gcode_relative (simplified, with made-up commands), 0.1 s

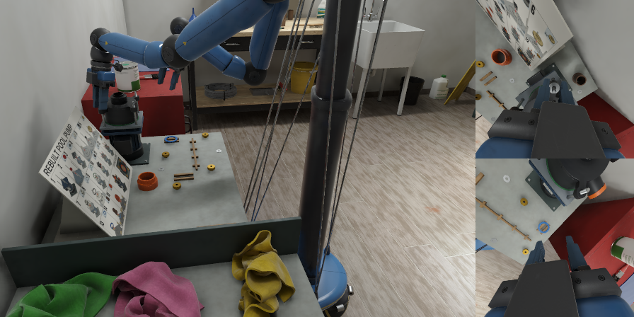R 493 -174 265, 31 4 -95, 92 -27 29, 45. L 677 27 243, 12 21 -97, 88 -47 0, 22. Base. Camera 49 1148 724, 10 -86 -50, -99 -12 1

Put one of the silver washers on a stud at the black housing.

T1 G91 G1 X0.0 Y0.0 Z0.0 A0.0 B0.0 C0.0 S35.1
T2 G91 G1 X0.0 Y0.0 Z0.0 A0.0 B0.0 C0.0 S31.5
